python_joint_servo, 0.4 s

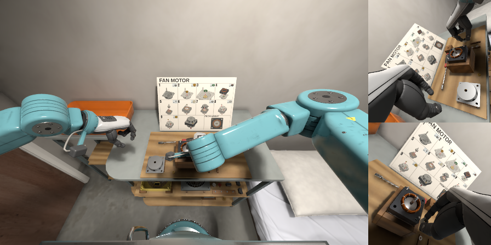R joints 90 19 -103 128 44 -102 122, 385 -52 138, 0 0 -100, 98 -20 0, 2, tips 16 34 124, 16 59 125, 7 44 63. L joints 62 70 -56 136 68 -64 24, 398 207 203, 0 0 -100, -77 64 0, 12, tips 15 -27 125, 15 -66 126, 6 -43 74. Torso joints 320. Base. Head 0 47. Camera 143 0 576, 68 0 -73, 0 -100 0
right.servo_j([1.574, 0.331, -1.805, 2.239, 0.775, -1.780, 2.121])
right.gripper.move(0.002)
right.move_thumb(0.016, 0.034, 0.124)
right.move_index(0.016, 0.059, 0.125)
right.move_middle(0.007, 0.044, 0.063)
left.servo_j([1.076, 1.224, -0.982, 2.373, 1.188, -1.118, 0.426])
left.gripper.move(0.012)
left.move_thumb(0.015, -0.027, 0.125)
left.move_index(0.015, -0.066, 0.126)
left.move_middle(0.006, -0.043, 0.074)
torso.move(0.320)
base.move(0.000, 0.000, 0.000)
head.move(0.000, 0.823)

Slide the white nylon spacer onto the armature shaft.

right.servo_j([1.649, 0.301, -1.760, 2.092, 0.819, -1.597, 1.873])
right.gripper.move(0.000)
right.move_thumb(0.017, 0.045, 0.121)
right.move_index(0.017, 0.050, 0.122)
left.servo_j([1.079, 1.224, -0.980, 2.375, 1.191, -1.121, 0.427])
left.gripper.move(0.013)
torso.move(0.319)
head.move(0.002, 0.824)
